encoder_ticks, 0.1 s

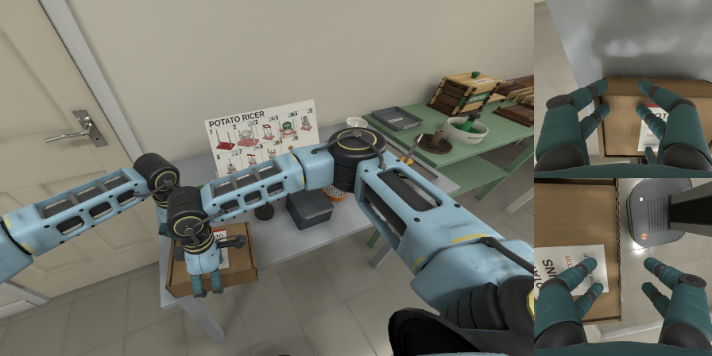R joints 86 16 -99 104 -90 80 97, 357 17 98, -10 2 -99, -98 18 10, 57, tips 19 -39 132, 19 33 131, -19 34 131, -19 -35 131. L joints 82 22 -92 83 -99 82 -38, 514 59 96, 5 -1 -100, -16 -99 0, 36, tips 19 26 131, 19 -26 131, -19 -26 131, -19 26 131. Torso joints 703. Base. Head -22 44. Camera 128 -31 607, 67 -27 -70, -37 -93 0
3030,2232,918,3226,1024,2958,3157,57,19,-39,132,19,33,131,-19,34,131,-19,-35,131,2979,2296,1001,2988,920,2985,1619,36,19,26,131,19,-26,131,-19,-26,131,-19,26,131,703,0,0,2048,1798,2548

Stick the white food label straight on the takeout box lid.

3042,2228,911,3270,1001,2956,3207,49,19,-32,131,19,34,131,-19,34,132,-19,-35,131,2977,2299,999,2992,916,2980,1622,36,19,27,131,19,-26,131,-19,-25,132,-19,27,132,702,0,0,2048,1799,2549
